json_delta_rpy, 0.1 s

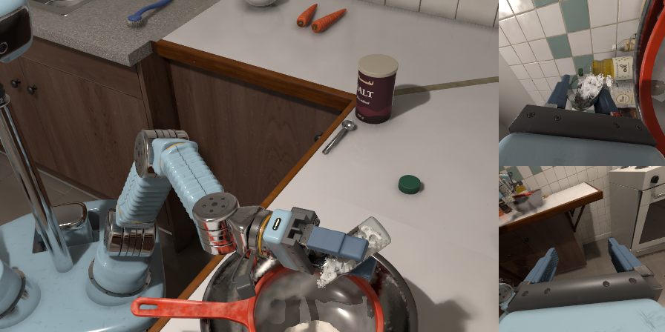R 337 -281 935, 73 64 -26, 64 -76 -10, 94. L 611 560 1108, 65 74 16, -16 34 -93, 46. Camera 1061 350 1681, -76 12 -64, 20 98 -5

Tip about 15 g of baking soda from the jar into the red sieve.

{"left": {"position": {"x": -0.2, "y": 0.2, "z": -0.2}, "grip": 0.38}}
